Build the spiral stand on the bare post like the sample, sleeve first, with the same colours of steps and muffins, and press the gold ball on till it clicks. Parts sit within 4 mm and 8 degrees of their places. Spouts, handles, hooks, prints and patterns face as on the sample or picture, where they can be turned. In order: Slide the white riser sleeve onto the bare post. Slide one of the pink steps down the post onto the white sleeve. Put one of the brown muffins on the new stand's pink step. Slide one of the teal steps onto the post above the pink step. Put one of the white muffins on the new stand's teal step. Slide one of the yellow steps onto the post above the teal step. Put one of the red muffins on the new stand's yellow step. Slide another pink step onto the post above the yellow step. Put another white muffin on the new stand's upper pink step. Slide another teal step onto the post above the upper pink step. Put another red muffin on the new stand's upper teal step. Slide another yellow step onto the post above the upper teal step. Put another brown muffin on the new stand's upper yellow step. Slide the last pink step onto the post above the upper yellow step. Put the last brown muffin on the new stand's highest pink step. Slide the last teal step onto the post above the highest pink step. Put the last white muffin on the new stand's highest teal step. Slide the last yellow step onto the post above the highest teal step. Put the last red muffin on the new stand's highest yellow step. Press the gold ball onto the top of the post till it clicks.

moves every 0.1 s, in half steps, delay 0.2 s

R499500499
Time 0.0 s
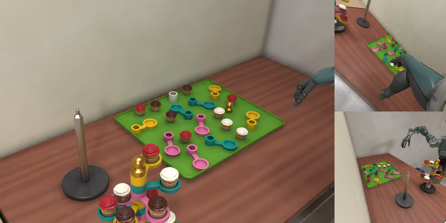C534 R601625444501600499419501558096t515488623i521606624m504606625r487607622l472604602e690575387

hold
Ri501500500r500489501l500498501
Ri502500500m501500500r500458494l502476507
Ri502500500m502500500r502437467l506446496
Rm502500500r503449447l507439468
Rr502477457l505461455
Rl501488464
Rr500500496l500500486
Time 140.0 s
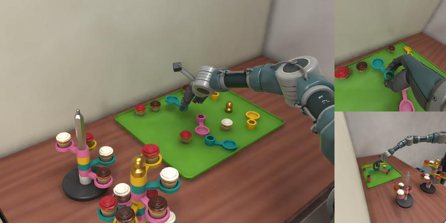C534 R520676528462591513532500595026t515526624i524567625m506566625r490540559l479540554e583602439

R418438449500474500500t501515496
R422440440498468501500r499501499l500501499
R427440432498464501500
R432438429500462500500r500502499e504480502
R434436428501462502500e501482502
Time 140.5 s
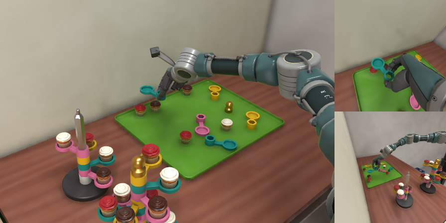C534 R499659516460591505512501599026t515526624i524567625m506566625r490541557l478541551e581598439

R434436425501462502500e497484499
R436438424500460500500e492484498
R437438421500460500500e490488499
R438438420500460500500e481488500
R440440419498460501500
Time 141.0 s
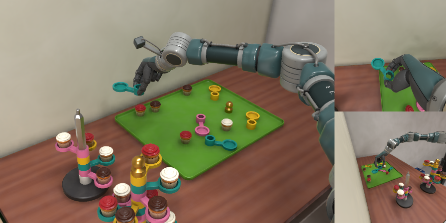C534 R482644498461592491478500598026t515526624i524567625m506566625r490543556l478542551e582593439

R441440417498460501500
R444444415500460500500
R445446412500460500500
R446450406500460500500
R448454405500460500500e466486494
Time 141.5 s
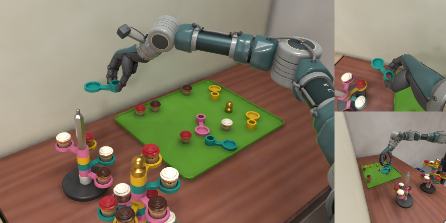C534 R467629477466592478446500584026t515526624i524567625m506566625r490543556l478542551e577590439

R450460402500460500500e464486494
R452466400498462501500e461488493
R458482406498466501500
R465494418500470500500
R477508442500478500500
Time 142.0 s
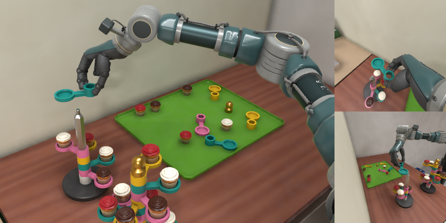C534 R454620452476591468421500561026t515526624i524567625m506566625r490543556l478542551e568586437

R487512466500488500500
R495512484
R500506493498498501500t500515496m500493497
hold
hold
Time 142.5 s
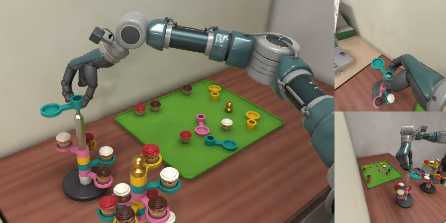C534 R450622442481592465413501550026t515526624i524567625m506566625r490543556l478542551e563587436

hold
hold
hold
R502498499
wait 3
R500512496501498502500
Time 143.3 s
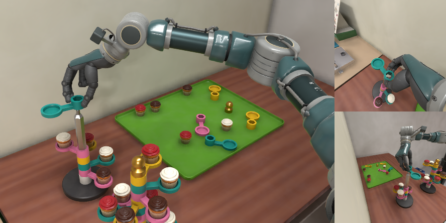C534 R450622442480591464413501549026t514526624i524567625m506567625r490543556l478542551e563587437

R498526497501496502500
R499538498
R501540497
R502542496
R502546496
R501560497e499516498
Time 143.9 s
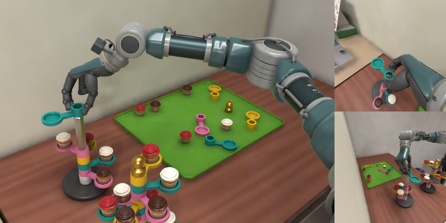C534 R449629442481591464412500548026t514526624i524567625m506567625r490543556l478542551e563590437

R501576497e497518499
R501582497
R502576496
R502558496
R502540496501500502500
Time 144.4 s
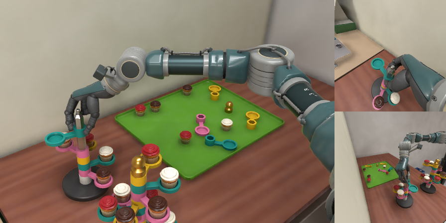C534 R449646442481591464412500548026t514526624i524566625m506566625r490543556l478542551e563595437

R502520496
R502508496
hold
hold
R501500497t501507498i499496499m500496499
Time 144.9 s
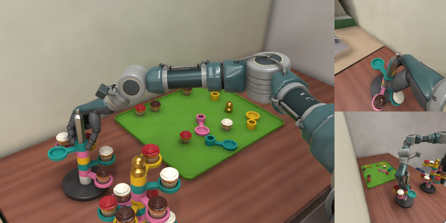C534 R449655442480591464412499548026t514526624i524566625m506566625r490543556l478542551e562599437

Rt501500500i500499500m500499500
Rt500499500i500501500m500501500
Rt500499500i500502500m500502500
Rt499499500i500503500m500503500
Rt499498500i500503500m500503500
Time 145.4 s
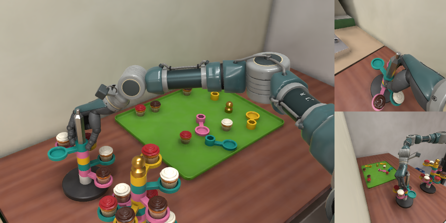C534 R449655442480591464412500548028t515524624i524567626m506567625r490543556l478542551e562599436

Rt500492500i500509500m500508500r500500503l500499501
R502496496m500508500r500499504l501498505
R502484496i500506500r500498507l500499504
R504470500m500503500l500499503
R515464521507510496500r499500503l500500502
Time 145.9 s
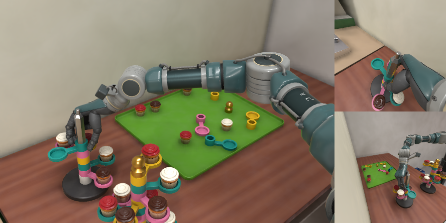C534 R449655442480591464412500548043t514517624i524576626m506575625r490542558l478540553e562599437

R530468543514520492500r500500502
R545476559518526487500r500500502l500500502
R553484566519530484500e525478503
R563496570520532483500l500500502e528480504
R571508567520532483500r500499501
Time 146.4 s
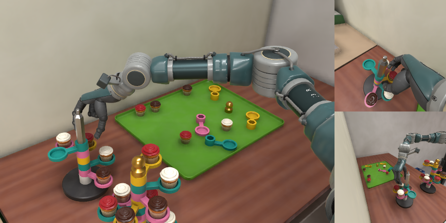C534 R455649450481594473418500557048t515515624i524578626m506578625r490541564l478540557e566595438

R578520565519530481500
R584526562516530481500
R588532557515532479500l501499501
R590536553514532477500
R591538551514532477500
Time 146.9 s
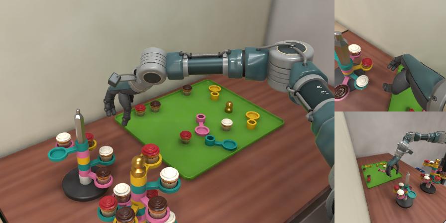C534 R473652469491599493437500577048t515515624i524578626m506578625r490540566l478540559e575592439

R590538549512530477500
R589540544511530475500e510504501
R587540541509530476500e505504501
R587542536509532476500e501504502
R589544535506532475500
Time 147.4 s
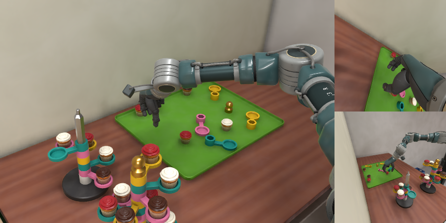C534 R499663484513599505463501593048t515515624i524578626m506578625r490540566l479539560e581594439

R581542531506528478500
R572540522505522481500
R552534513503516486500
R532526507502508492500
R514516501501504497500
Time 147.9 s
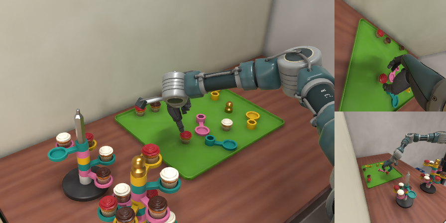C534 R518673492531595504485500599048t515515624i524578626m506578625r490540566l479539560e581596439

R506506499
hold
hold
R501508497
R501520497
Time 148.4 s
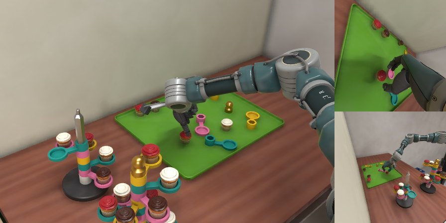C534 R522677493534594504489500599048t515515624i524578626m506578625r490540566l479539560e581597439

R501532497
R498536497500498500500
R501532497
R501520497
R501508497
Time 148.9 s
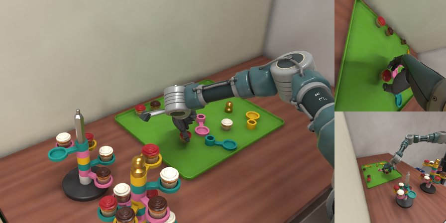C534 R522684493534594504488501599048t515515624i524578626m506578625r490540566l479539560e579599439

R501502497
hold
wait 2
Rt500506500i500494500m500495500
R501498497502502499500t500510500m500490500
Rt500505500i500494500m500495500
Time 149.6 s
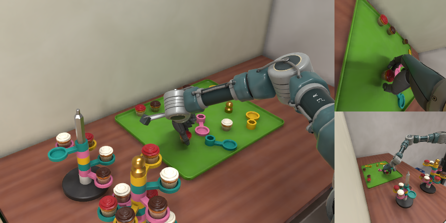C534 R522686493534594504488500599048t515515624i524578626m506578625r490540566l479539560e578600439

R501500497t500504500i500494500m500495500
Rt501502499i500498499m500499499l500500499
Rt501506499i499498499m500497499r500500497l500500498
Rl501500497
Rt500505500r500500497
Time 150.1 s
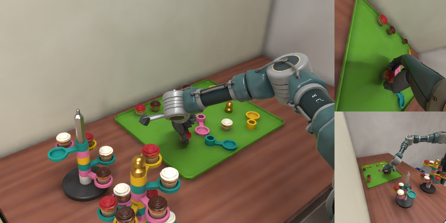C534 R522686493535594504489500599035t515521624i524570626m506572625r490540566l479539560e577600439

R502494496i500498500r500500497l501500497
R501490497
R499478498r500501498l500501498
R491464493500496500500i500497500m500496500
R469446484500488500500e497482502
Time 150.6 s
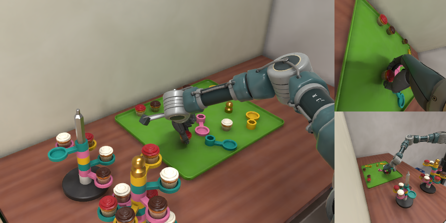C534 R522685493535594504489500599034t515522625i524570625m506572625r491540561l479539555e578600439

R444432473500482500500e488476500
R427422467500476500500t500505499m500497499r499501499e481476500
R421420461500474500500
R418420460500474500500
R417424459500474500500
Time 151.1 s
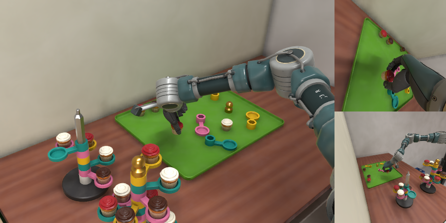C534 R512672489534594508478500597033t515522625i524569626m506570626r490541560l479540554e577596439

R415428455500472500500
R413430452500470500500
R413432452500466500500e457472491
R413432452500464500500
R414432454501464502500
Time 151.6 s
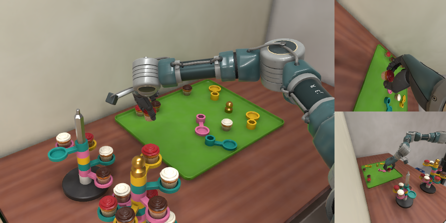C534 R490653479531594516455500589032t515522624i524569626m506570625r490541560l479540554e568591438

R411434453499464503500
R413436452500468500500
R412436450500472500500
R411438448500478500500
R410442447501480502500
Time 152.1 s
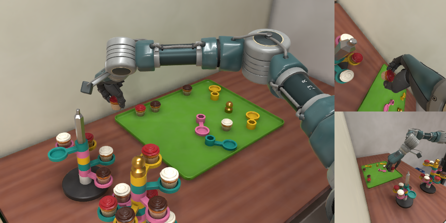C534 R467637468525594525430500571032t515522624i524569626m506570625r490541560l479540554e556584434

R410450442501480502500e424478459
R413462436501478502500e428482457
R420486424500474500500e441496460
R432520417500468500500e453516472
R458556422500464500500e481528492
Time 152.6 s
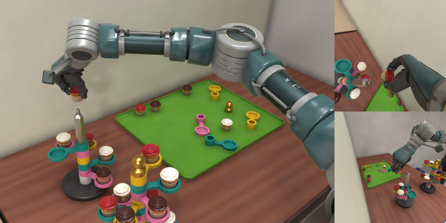C534 R444624455520594529417500556032t515522624i524569626m506570625r490541560l479540554e538579425

R482582431501464502500t499505499e503538510
R505590446499468503500e518538519
R514582457498472501500t499507499i500497499m500496499l500501499
R516564472500480500500t500506499
R510544482500488500500t500505499m500497499
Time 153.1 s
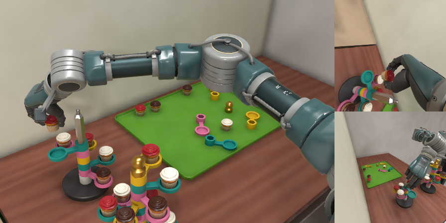C534 R434640436510594534404500528032t514523624i524569626m506570625r490541560l479540554e536586425

R505524490i500498500
R501508495m500497499
hold
hold
hold
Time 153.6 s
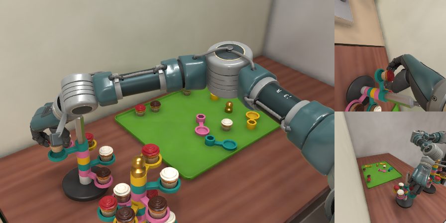C534 R435648433507594534402500520032t514523624i524569625m506570625r490541559l478541554e537589426

R501508497
R501518497
R501524497
R501520497t501506499l500500501
R502512496
R502506496
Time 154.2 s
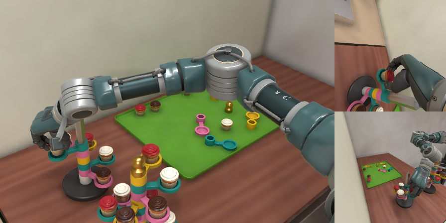C534 R435652433507594534402500520032t514523624i524569625m506570625r490541559l478541554e537591426

hold
hold
R502500499
hold
Rt501504500
Rt500501500i500499500m500499500
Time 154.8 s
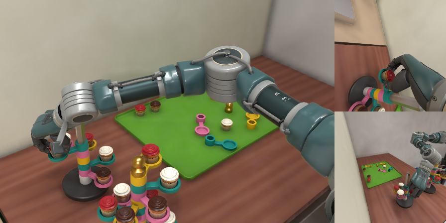C534 R435653433507594534402500520031t514523624i524568625m506570625r490541560l478541554e536592426

Rt500499500i500501500m500501500
Rt500499500i500502500m500502500
Rt500498500i500503500m500502500
Rt500497500i500503500m500503500
Rt500494500i500507500m500505500r500500501l500500501
Rt501493500i500509500m500507500r500500502l500500502
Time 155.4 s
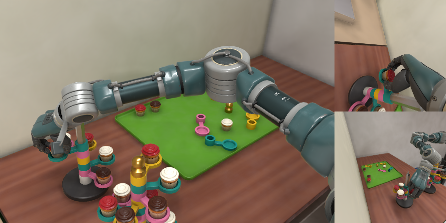C534 R435654433507594534402500520036t514521624i524571626m506573625r490541560l478541554e536592426

Rm500506500r500500503
Rr500500503
Rl500500502
Rr500500502
R501496497r500500502
R502488496l501499501
R502480496r500499501
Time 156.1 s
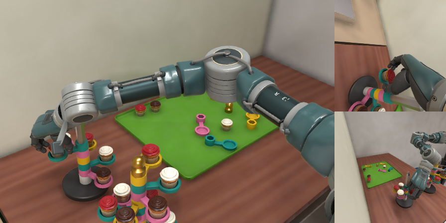C534 R435654433507594534402500520051t515514624i524580626m506580625r490541564l478541557e536592426

R502474496r500499501
R501474497l501499501
R501476497
R504476495e499484498
R514472492499494498500
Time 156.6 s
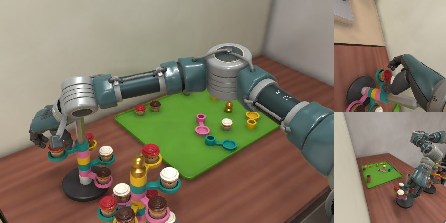C534 R435649433507594534402500520051t515514624i524580626m506580625r490540566l479539559e537590426

R525466487496488500500
R540462485494482501500
R554458484489476502500
R569458487487470501500
R583464490486466499500
